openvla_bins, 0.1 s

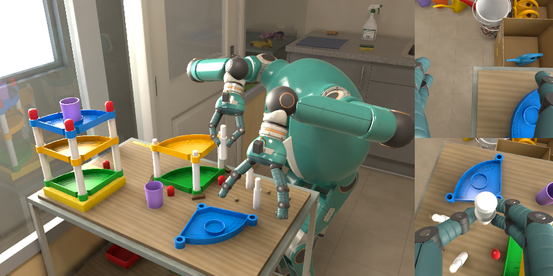R 50 11 1168, -18 96 -19, -96 -13 25, 13, tips 0 -15 144, 12 14 146, -12 15 146. L 101 142 870, -29 95 -6, -84 -23 50, 126, tips 0 75 145, 12 -74 147, -12 -74 147. Base. Camera 759, -2 -89 -45

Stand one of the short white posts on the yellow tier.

111 122 125 129 134 131 1 128 128 128 128 128 128 128 128 128 128 128 128 128 128 128 255 128 128 128 128 128 128 128 128 128 128 128 128
